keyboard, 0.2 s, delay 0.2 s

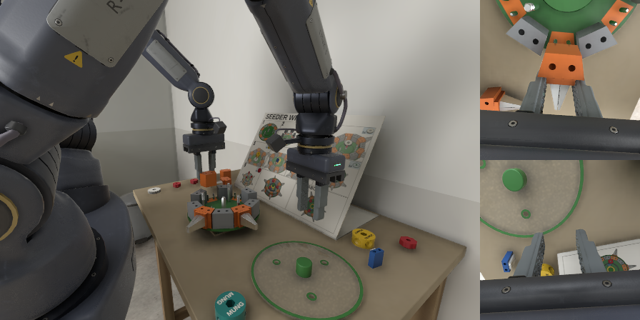R 141 210 423, 0 100 0, -45 0 90, 36. L -104 198 634, 0 100 0, -84 0 -54, 29. Base. Camera 300, 0 24 97, 100 2 0

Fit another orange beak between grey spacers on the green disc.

R> d26 s6 e19 L> x28
